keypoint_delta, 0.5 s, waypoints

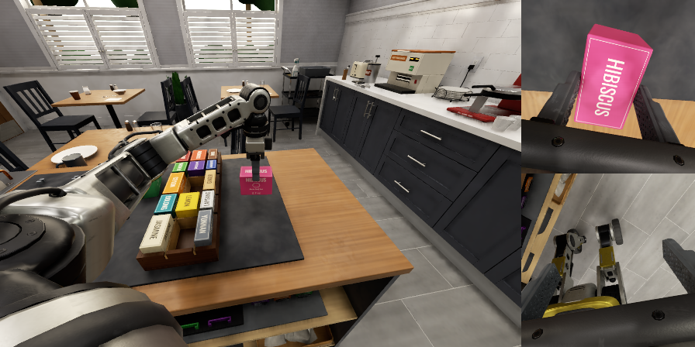R 291 204 13, 0 100 0, 81 0 -58, 110. L -14 321 468, 0 100 0, -1 0 100, 57. Base. Head 35 35. Camera 469, 0 58 81, 100 0 0

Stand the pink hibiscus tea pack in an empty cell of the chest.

R500500500 L469461472515501491479499504 B500500500
